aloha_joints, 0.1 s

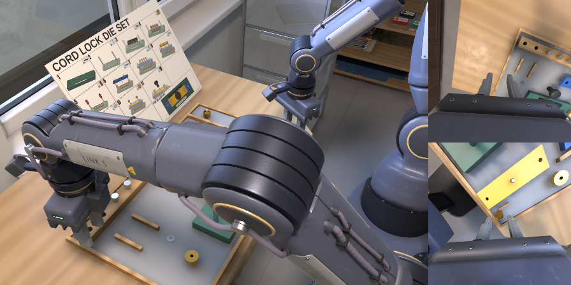R joints 1 14 -1 125 -29 44 -40, 349 -243 56, 0 0 -100, 87 -50 0, 35. L joints 4 30 2 76 -22 75 18, 530 293 161, 0 0 -100, 24 -97 0, 32. Torso joints 425. Base. Camera 147 561 740, 35 -65 -67, -88 -47 0
[0.067, 0.521, 0.037, 1.324, -0.384, 1.304, 0.312, 0.29, 0.020, 0.245, -0.016, 2.179, -0.508, 0.771, -0.705, 0.32, 0.425, 0.000, 0.000, 0.000]

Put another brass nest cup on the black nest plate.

[0.067, 0.521, 0.037, 1.324, -0.384, 1.304, 0.312, 0.29, 0.022, 0.277, -0.026, 2.188, -0.528, 0.731, -0.686, 0.32, 0.425, 0.000, 0.000, 0.001]
